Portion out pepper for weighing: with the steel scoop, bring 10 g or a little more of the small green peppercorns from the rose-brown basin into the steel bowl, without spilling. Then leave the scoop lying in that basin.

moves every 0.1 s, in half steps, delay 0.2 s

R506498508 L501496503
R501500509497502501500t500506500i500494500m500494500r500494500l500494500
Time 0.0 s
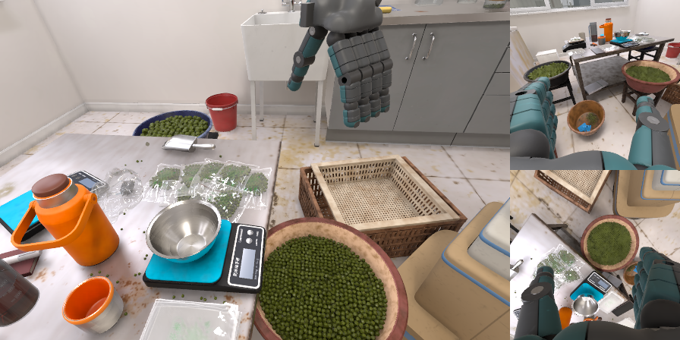C538 R534545372499600500559500419156t500404681i543593684m514593684r486593684l457593684e576477444 L604601180415528545549508587157t500597680i543407683m514407683r486407683l457407683e706567217

R491504510497504501500t500511500i500489500m500489500r500489500l500489500e504480495
R471510512494506504500t500511500i500489500m500489500r500489500l500489500e509466486
R451516514491510508500t500510499i500489500m500489500r500489500l500489500
R436526517487512508500t500509499i500489500m500489500r500489500l500489500
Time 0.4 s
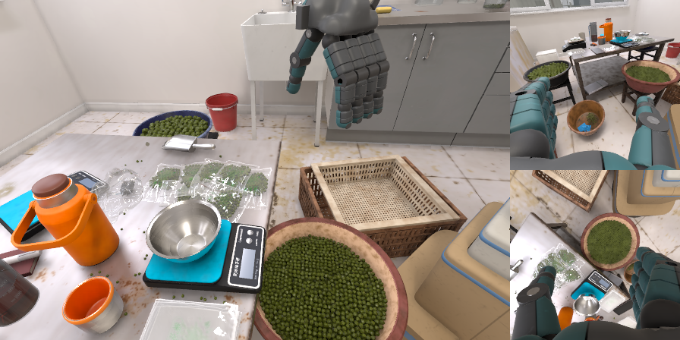C538 R531547373499600499558500418148t500411682i543585684m514585684r486585684l457585684e577475444 L604601180415528545549508587157t500597680i543407683m514407683r486407683l457407683e706567217

R424532521484514510500t500509499i500490499m500490499r500490499l500490499
R419536528484516512500t500510499i500490499m500490499r500490499l500490499
R422538532481516513500t500510500i500489500m500489500r500489500l500489500e490554524
R425542537479516514500t500511500i500488500m500488500r500488500l500488500e488574532
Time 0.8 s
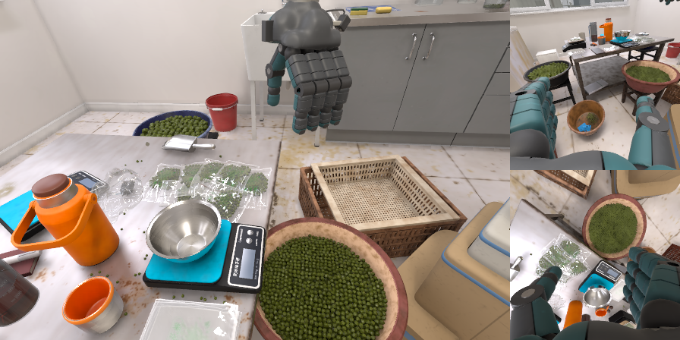C538 R515553375493599490550494413123t500422681i543571684m514571684r486571684l457571684e577472442 L604601180415528545549508587157t500597680i543407683m514407683r486407683l457407683e706567217

R429548542477516512500t500511500i500488500m500488500r500488500l500488500e494556523
R436546547480516510500t500511500i500488500m500488500r500488500l500488500e496572526
R442542544482516509500t500511500i500488500m500488500r500488500l500488500e495606530
R442542542482516509500t500511500i500488500m500488500r500488500l500488500e494612523
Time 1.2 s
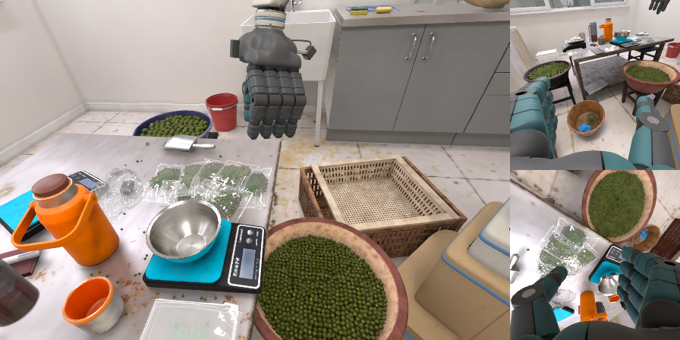C538 R496565383483595474539482410095t500435681i543556684m514556684r486556684l457556684e575487448 L604601180415528545549508587157t500597680i543407683m514407683r486407683l457407683e706567217

R441544546484518510500t500511500i500488500m500488500r500488500l500488500e495606515
R441546552487522508500t500511500i500488500m500488500r500488500l500488500
R444544557487524508500t500511500i500488500m500488500r500488500l500488500
R448544563487526508500t500512500i500495500m500495500r500495500l500495500
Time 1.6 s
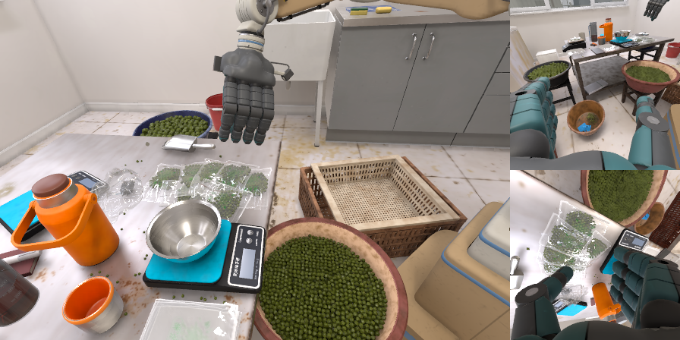C538 R482575392475590465527472408069t500446681i543541684m514541684r486541684l457541684e574507451 L604601180415528545549508587157t500597680i543407683m514407683r486407683l457407683e706567217

R452540569489526509500t500512500i500495500m500495500r500495500l500495500
R458540572491526508500t500512500i500496500m500496500r500496500l500496500
R461538574494528506500t500502500i500498500m500498500r500498500l500498500
R465536575494528506500t500509498i500494499m500494499r500494499l500494499
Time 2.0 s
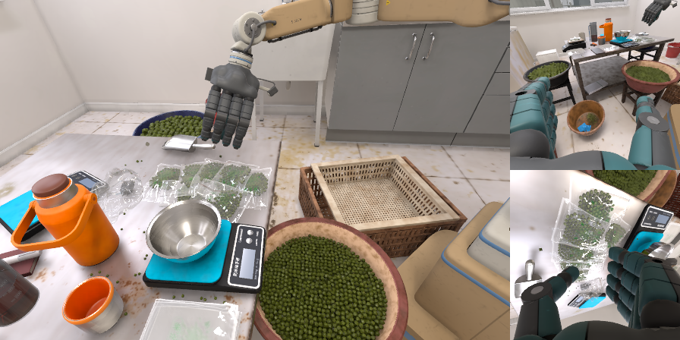C538 R471583405465586463514465407052t500457681i543534684m514534684r486534684l457534684e574516452 L604601180415528545549508587157t500597680i543407683m514407683r486407683l457407683e706567217

R470534579496528505500t500505500i500499500m500499500r500499500l500499500
R475534582496530505500t500507498i500498499m500498499r500498499l500498499
R478532581497530503500t500501500i500501500m500501500r500501500l500501500
R480530580499528502500t500501500
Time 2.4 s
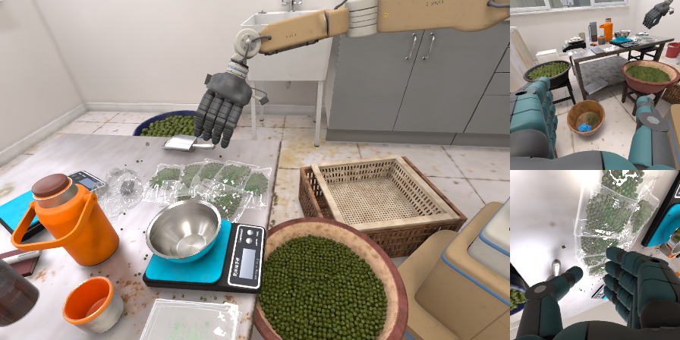C538 R463592422456583467496461408041t500464680i543530683m514530683r486530683l457530683e575524451 L604601180415528545549508587157t500597680i543407683m514407683r486407683l457407683e706567217

R485524571499526502500
R492520558499522502500
R495510541501516503500
R499506523502510501500
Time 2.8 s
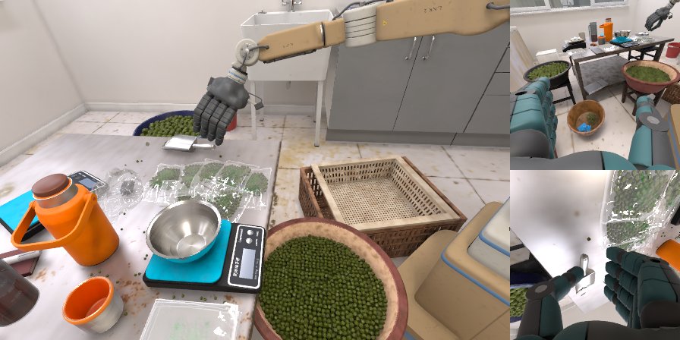C538 R458600439449582475477459412040t500465680i543531683m514531683r486531683l457531683e574531449 L604601180415528545549508587157t500597680i543407683m514407683r486407683l457407683e706567217

hold
R502496501
hold
hold
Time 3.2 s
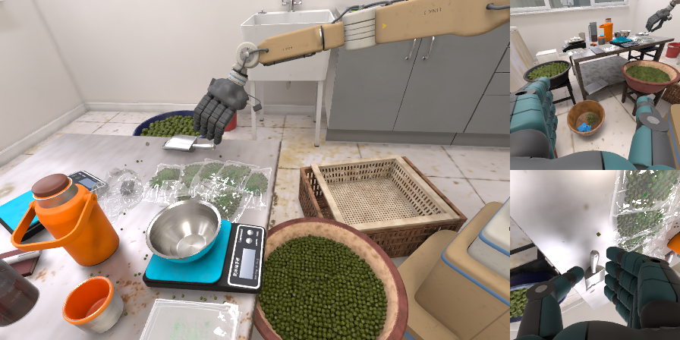C538 R457601443448582478473459413040t500465680i543531683m514531683r486531683l457531683e574532448 L604601180415528545549508587157t500597680i543407683m514407683r486407683l457407683e706567217

hold
hold
R504492499
R506490500
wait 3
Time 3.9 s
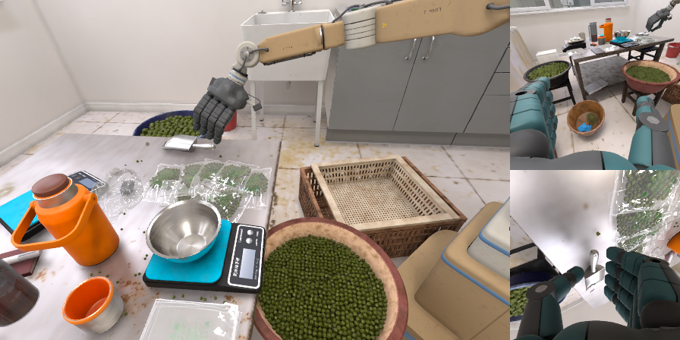C538 R458601443447582478473459413040t500465680i543531683m514531683r486531683l457531683e574531449 L604601180415528545549508587157t500597680i543407683m514407683r486407683l457407683e706567217

R501504498
R497516495499498502500
R490528491
R485534489
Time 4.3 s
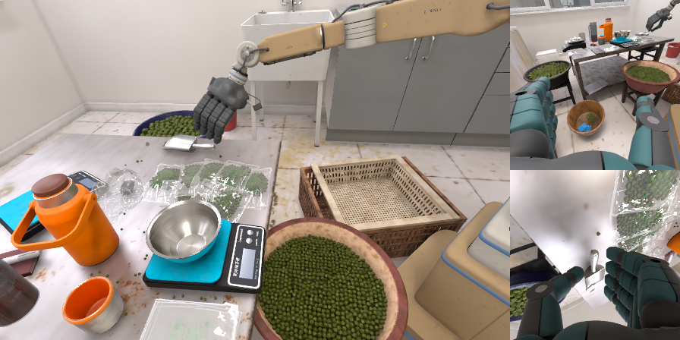C538 R457601443447582478473459413040t500465680i543531683m514531683r486531683l457531683e574532448 L604601180415528545549508587157t500597680i543407683m514407683r486407683l457407683e706567217

R485530489
R486522491
R491512495502500501500
R495506496
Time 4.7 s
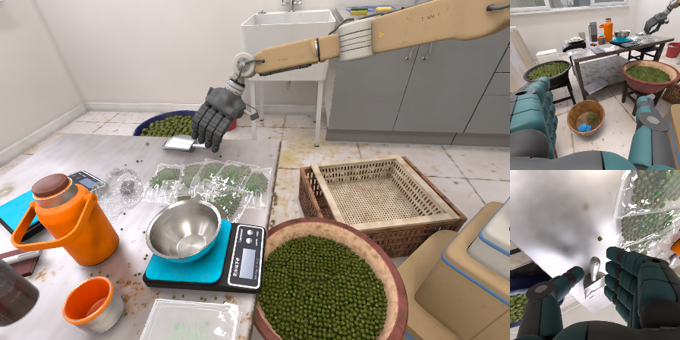C538 R454609440447582477474459413040t500465680i543531683m514531683r486531683l457531683e570538442 L604601180415528545549508587157t500597680i543407683m514407683r486407683l457407683e706567217

hold
R503496499
hold
hold
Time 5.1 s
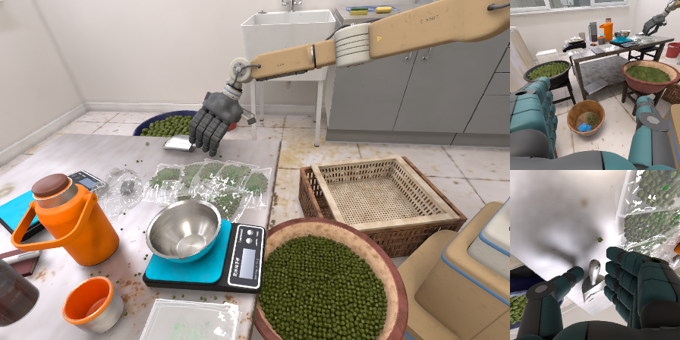C538 R452611440447582477474459412040t500465680i543531683m514531683r486531683l457531683e567540437 L604601180415528545549508587157t500597680i543407683m514407683r486407683l457407683e706567217

hold
hold
R504496499
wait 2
R503500499
R501502498t500505499i500498500m500498500r500498500l500498500
R499504497t500513497i500495499m500495499r500495499l500495499
R497506495t500521493i500491498m500491498r500491498l500491498
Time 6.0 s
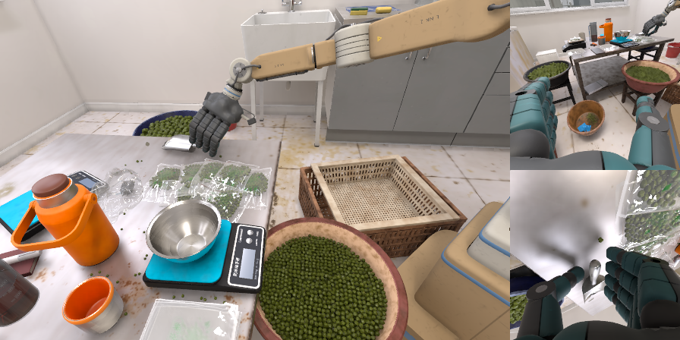C538 R452612440447582477474459412039t500466680i543531683m514531683r486531683l457531683e567540437 L604601180415528545549508587157t500597680i543407683m514407683r486407683l457407683e706567217

Rt500524491i500489497m500489497r500489497l500489497
Rt500517494i500491498m500491498r500491498l500491498
Rt500488505i500503502m500503502r500503502l500503502
Rt500488506i500502502m500505502r500505502l500502502
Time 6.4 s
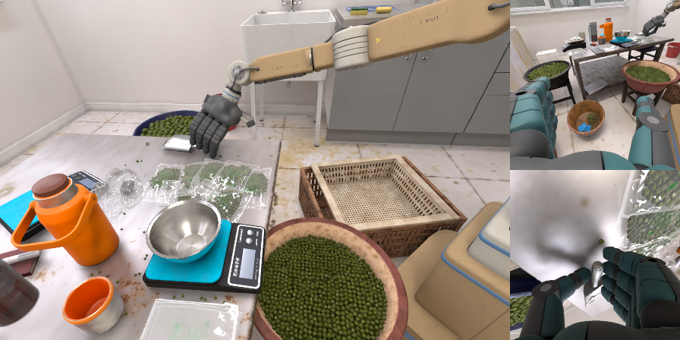C538 R451614439448582477474459412015t500483675i543523682m514523682r486523682l457523682e565541435 L604601180415528545549508587157t500597680i543407683m514407683r486407683l457407683e706567217

Rt500494504i500503501m500503501r500503501l500503501
R502496501t500495502i500500501m500500501r500500501l500500501
Ri500499500m500499500r500499500l500499500
Rt500495502
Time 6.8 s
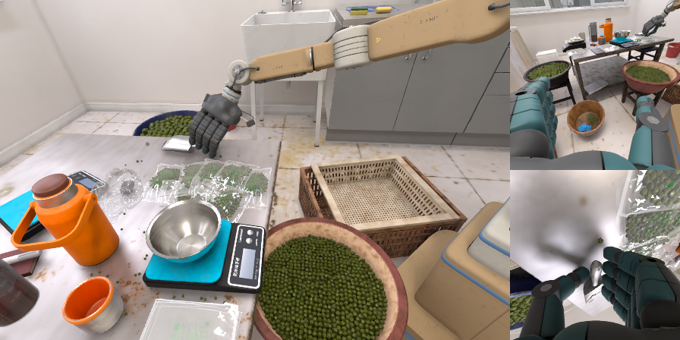C538 R451613439447582477474459412025t500475679i543526683m514526683r486526683l457526683e565541435 L604601180415528545549508587157t500597680i543407683m514407683r486407683l457407683e706567217

Rt500494502
Rt500502501i500495500m500495500r500495500l500495500
Rt500503501
R504500499t500503501i500495500m500495500r500495500l500495500
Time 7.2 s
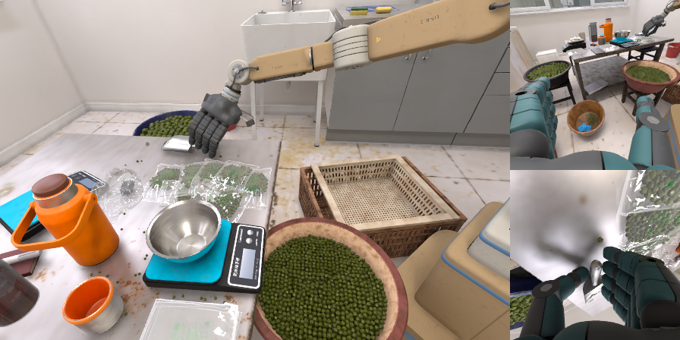C538 R451613439447582477474459412024t500475680i543525683m514525683r486525683l457525683e565541434 L604601180415528545549508587157t500597680i543407683m514407683r486407683l457407683e706567217

Rt500499501i500495500m500501500r500495500l500495500
Ri500495500m500501500r500495500l500495500
Rt500498500i500495500r500495500l500495500
Ri500494500r500494500l500494500
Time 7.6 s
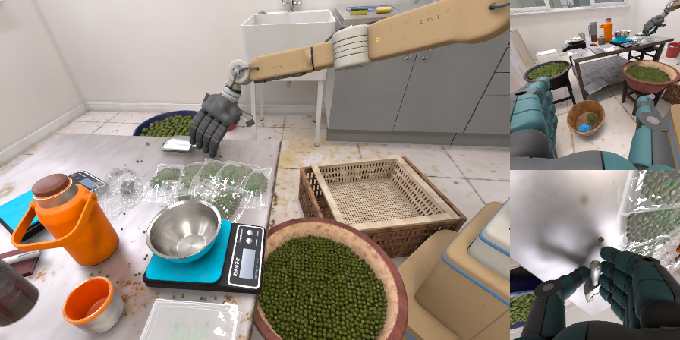C538 R451613439447582478474459412017t500477680i543520684m514520684r486520684l457520684e565541435 L604601180415528545549508587157t500597680i543407683m514407683r486407683l457407683e706567217

hold
Ri500494499r500494499l500494499
Ri500493499r500493499l500493499
hold
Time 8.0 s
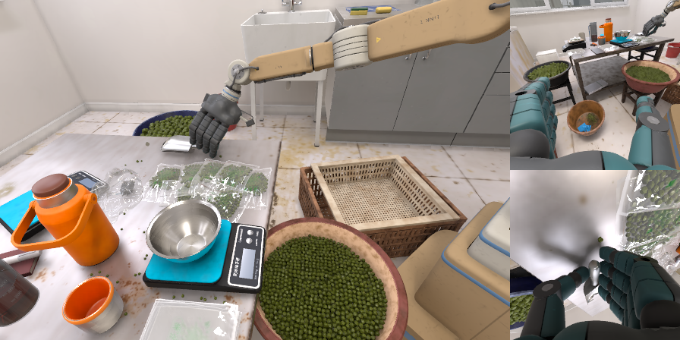C538 R451613439447582477474459412016t500476680i543517684m514517684r486517684l457517684e565541434 L604601180415528545549508587157t500597680i543407683m514407683r486407683l457407683e706567217

hold
Ri500493499r500493499l500494499
Rl500493499
Rr500497499
Rr500498499
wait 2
Ri500498499l500497499
Rt500509497i500494498m500494498r500494498l500494498
Rt500518493i500490496m500490496r500490496l500490496
Rt500526489i500486495m500486495r500486495l500486495
hold
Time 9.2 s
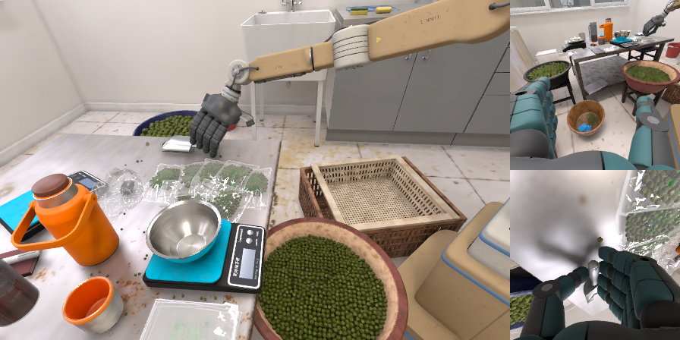C538 R451613439447582477474459412014t500476680i543516684m514516684r486516684l457516684e565541434 L604601180415528545549508587157t500597680i543407683m514407683r486407683l457407683e706567217

hold
Rr500488495
hold
R506494500
R506488500
R508474501
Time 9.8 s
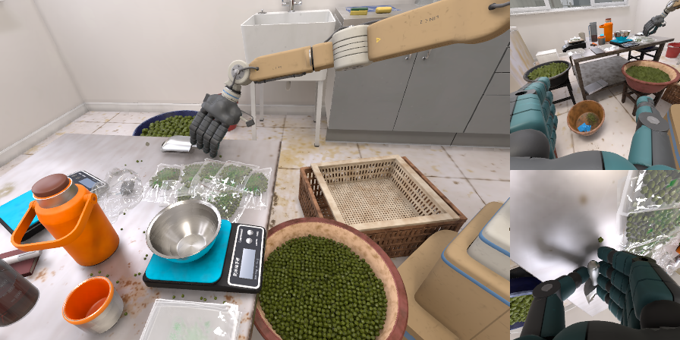C538 R451613439447582477475459412013t500477679i543515684m514515684r486515684l457515684e565541435 L604601180415528545549508587157t500597680i543407683m514407683r486407683l457407683e706567217

R508458501
R511442506
R513424506
R519412500498498499500
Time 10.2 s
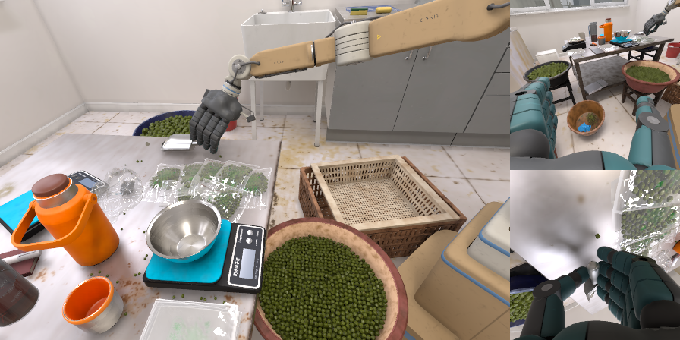C538 R452608440447582477474459412011t500477679i543514684m514514684r486514684l457514683e567539438 L604601180415528545549508587157t500597680i543407683m514407683r486407683l457407683e706567217

R525402487497496497500
R535408469496492492500
R544420449495488488500
R550434436494486485500
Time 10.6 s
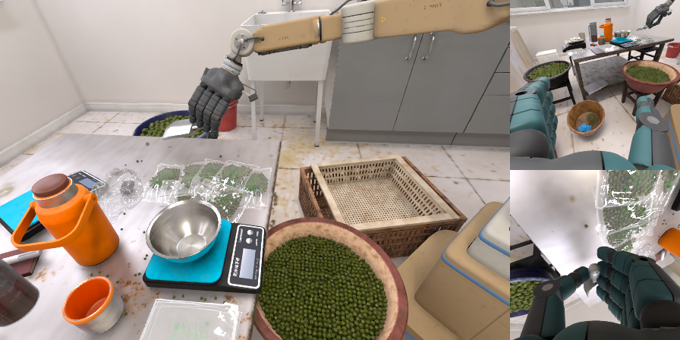C538 R457587437450583475475459412011t500477679i543514684m514514684r486514684l457514683e573523449 L604601180415528545549508587157t500597680i543407683m514407683r486407683l457407683e706567217

R553444429493486483500
R556452426493484483500
R558460424493484483500
R563466424495484482500
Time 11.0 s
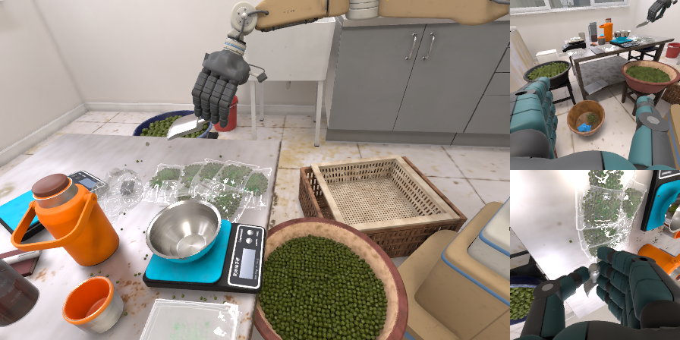C538 R466577424462587469478459412011t500477679i543514683m514514684r486514684l457514683e574513452 L604601180415528545549508587157t500597680i543407683m514407683r486407683l457407683e706567217

R563470422495484482500
R565474422493484483500
R567478423492484485500
R570482426494484485500
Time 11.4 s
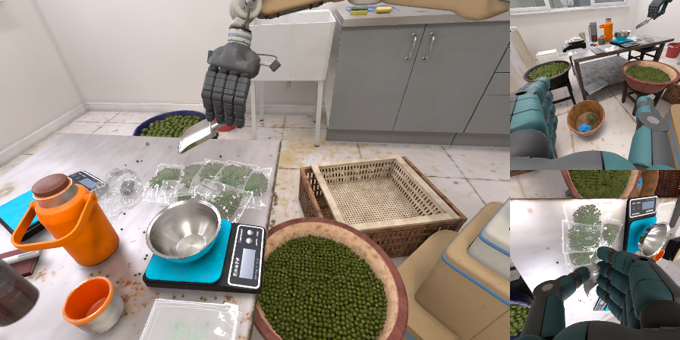C538 R479572407477590463483459410011t500477679i543514684m514514684r486514684l457514683e575504452 L604601180415528545549508587157t500597680i543407683m514407683r486407683l457407683e706567217

R572486427494484485500
R576488428494484485500
R578492429496484486500
R581496432496484486500
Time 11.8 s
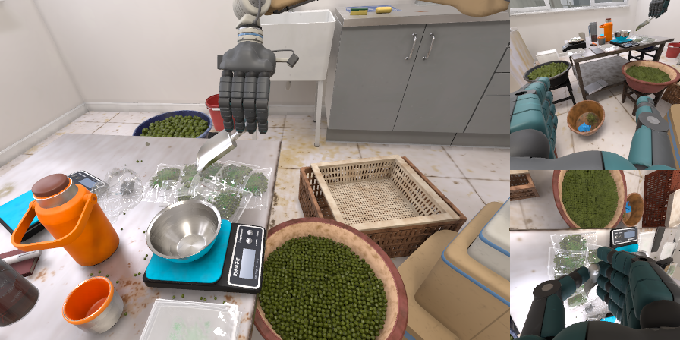C538 R493570391492590458488457410011t500477679i543514684m514514684r486514684l457514683e575499451 L604601180415528545549508587157t500597680i543407683m514407683r486407683l457407683e706567217

R582502434495486488500
R586506437495486488500
R589512441495486488500
R587520446495486490500
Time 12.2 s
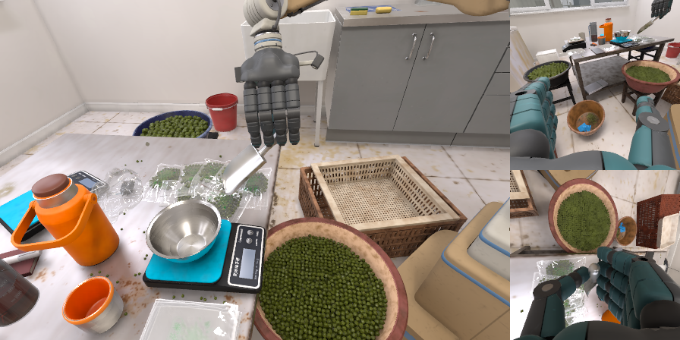C538 R510571376505590457494457410011t500477679i543514684m514514684r486514684l457514683e575497451 L604601180415528545549508587157t500597680i543407683m514407683r486407683l457407683e706567217

R587528453496488492500
R587536459496488492500
R587544465496490494500
R585554473496492494500
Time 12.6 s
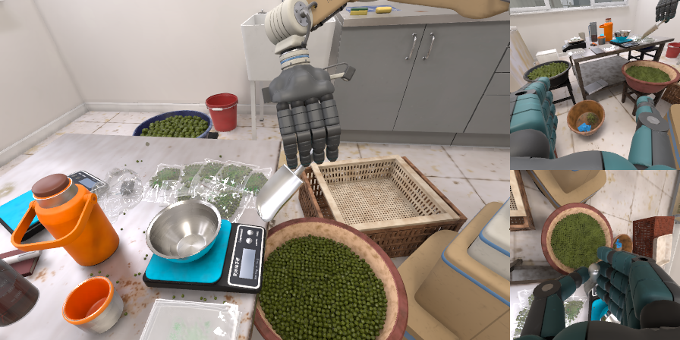C538 R528577364516589457499456410011t500477679i543514684m514514684r486514684l457514683e575502452 L604601180415528545549508587157t500597680i543407683m514407683r486407683l457407683e706567217

R582562480497492497500
R576568487497494497500
R571572494496496499500
R568574497
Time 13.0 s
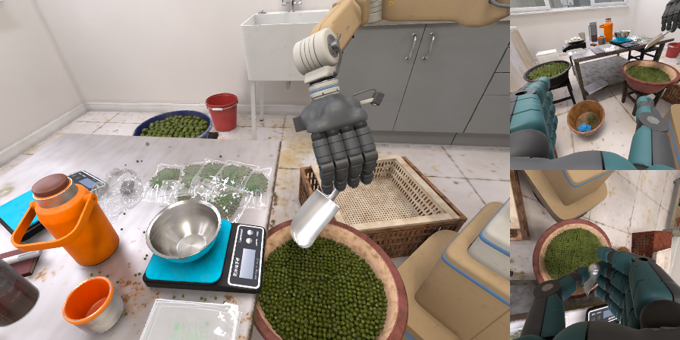C538 R546591358522587456504454411011t500477679i543514684m514514684r486514684l457514683e578516455 L604601180415528545549508587157t500597680i543407683m514407683r486407683l457407683e706567217

R567578501497498501500
R566580503499498504500
R565578506499500504500
R565578506501502504500
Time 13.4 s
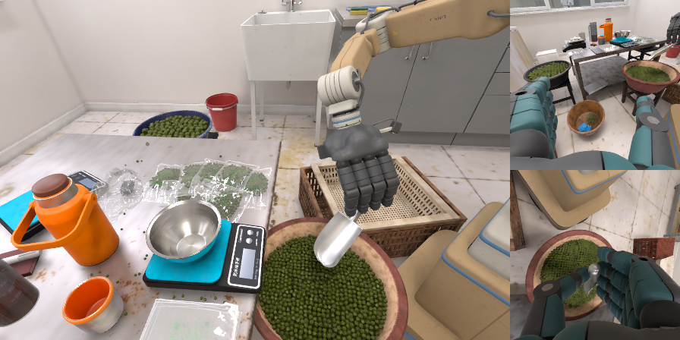C538 R562611358522586455505452412011t500477679i543514684m514514684r486514684l457514683e592543457 L604601180415528545549508587157t500597680i543407683m514407683r486407683l457407683e706567217

R565580508500502506500
R559574507500502506500
R553564507501502504500
R542550505501502504500
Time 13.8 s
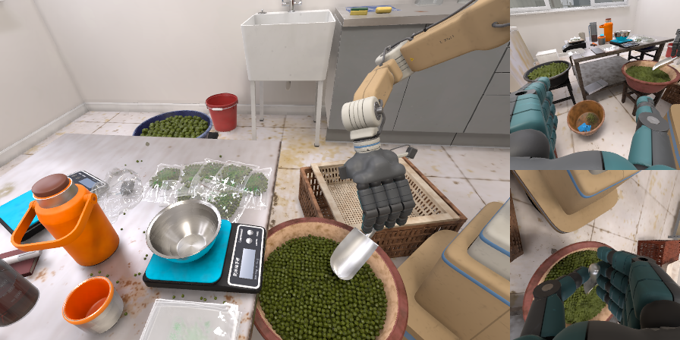C538 R574627359519587454506452412011t500477679i543514683m514514684r486514684l457514683e608558456 L604601180415528545549508587157t500597680i543407683m514407683r486407683l457407683e706567217

R530534505
R518518504501500503500
R508504502502500501500
hold
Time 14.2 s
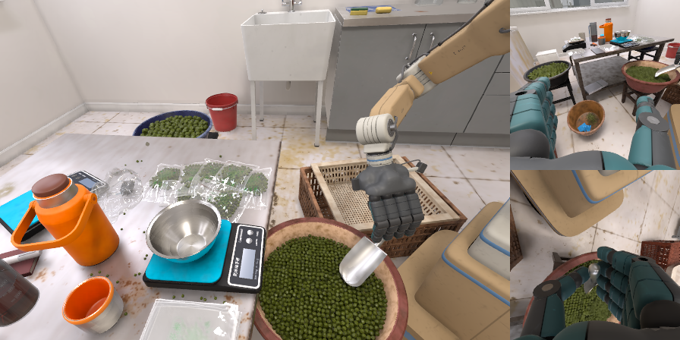C538 R582638360516587454506453412011t500477679i543514684m514514684r486514684l457514683e626569452 L604601180415528545549508587157t500597680i543407683m514407683r486407683l457407683e706567217

hold
hold
hold
R499498502
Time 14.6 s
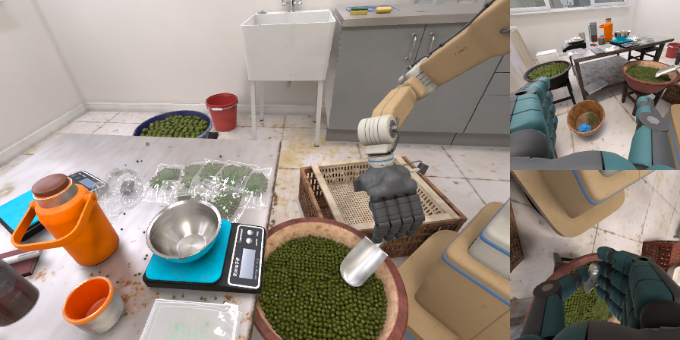C538 R583638360516588455506453412011t500477679i543514684m514514684r486514684l457514683e628570451 L604601180415528545549508587157t500597680i543407683m514407683r486407683l457407683e706567217

R497500503
hold
hold
hold
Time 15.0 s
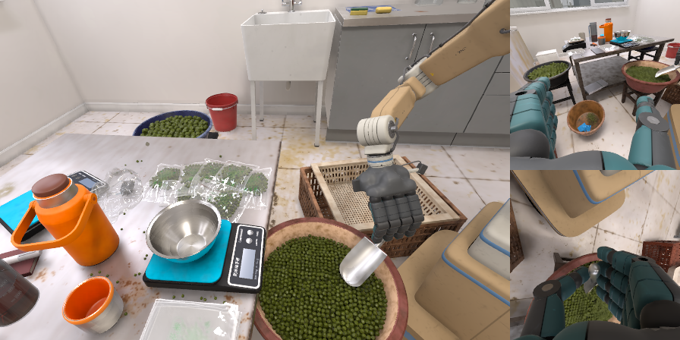C538 R582638360516588455506453412011t500477679i543514684m514514684r486514684l457514683e627571451 L604601180415528545549508587157t500597680i543407683m514407683r486407683l457407683e706567217

hold
hold
hold
hold
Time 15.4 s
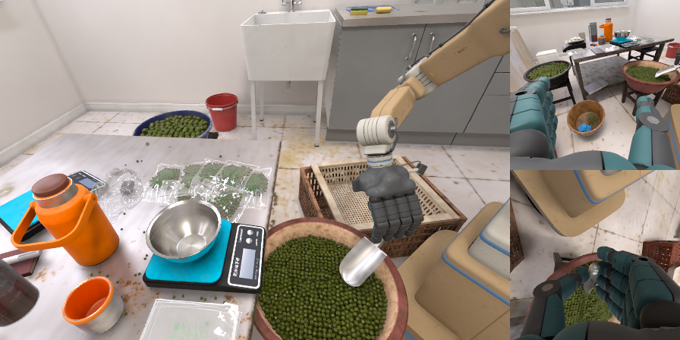C538 R582638360516588455506453412011t500477679i543514683m514514684r486514684l457514683e627570451 L604601180415528545549508587157t500597680i543407683m514407683r486407683l457407683e706567217

hold
hold
hold
hold
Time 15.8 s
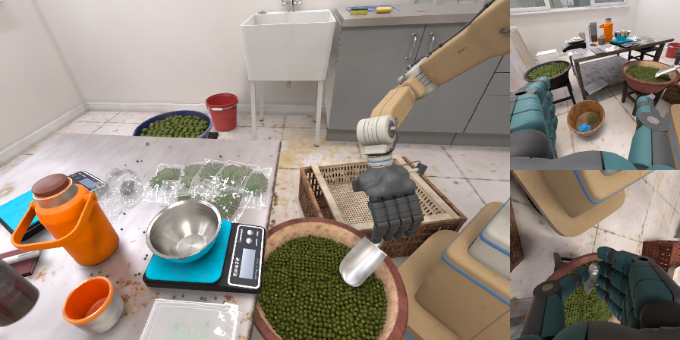C538 R582638360516588455506453412011t500477679i543514684m514514684r486514684l457514683e627570451 L604601180415528545549508587157t500597680i543407683m514407683r486407683l457407683e706567217

hold
hold
hold
hold
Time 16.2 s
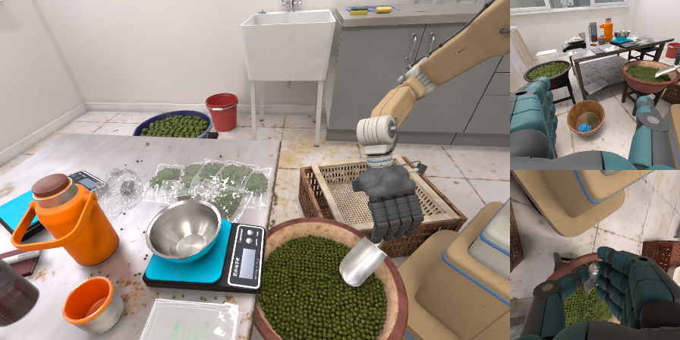C538 R582638360516588455506453412011t500477679i543514684m514514684r486514684l457514683e627570451 L604601180415528545549508587157t500597680i543407683m514407683r486407683l457407683e706567217

hold
hold
Rt500523490m500488495r500488495
hold
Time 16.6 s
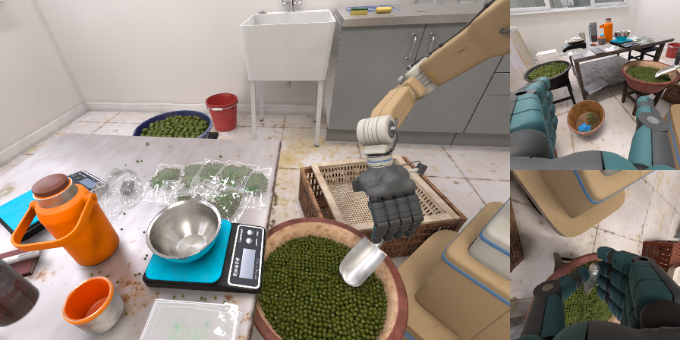C538 R582638360516588455506453412011t500477679i543514683m514514684r486514684l457514683e627570451 L604601180415528545549508587157t500597680i543407683m514407683r486407683l457407683e706567217

hold
hold
hold
hold
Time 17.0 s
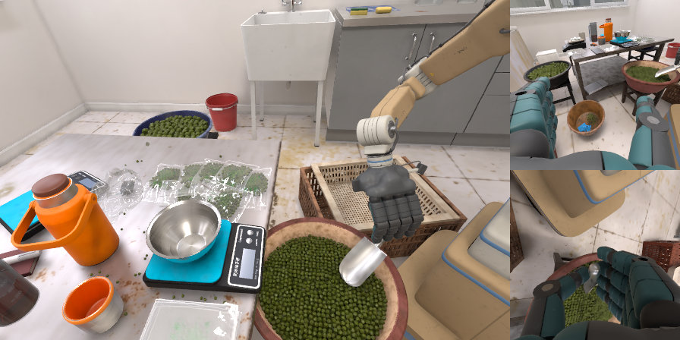C538 R582638360516588455506453412011t500477679i543514683m514514684r486514684l457514683e627570451 L604601180415528545549508587157t500597680i543407683m514407683r486407683l457407683e706567217

hold
hold
hold
hold
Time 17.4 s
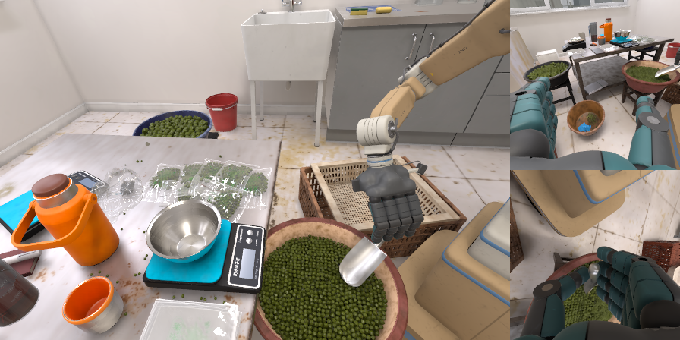C538 R582638360516588455506453412011t500477679i543514683m514514684r486514684l457514683e627570451 L604601180415528545549508587157t500597680i543407683m514407683r486407683l457407683e706567217

hold
hold
hold
hold
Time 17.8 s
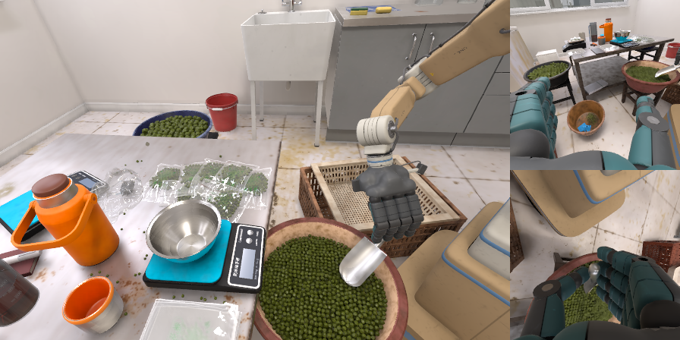C538 R582638360516588455506453412011t500477679i543514683m514514684r486514684l457514683e627570451 L604601180415528545549508587157t500597680i543407683m514407683r486407683l457407683e706567217

hold
hold
hold
hold
hold
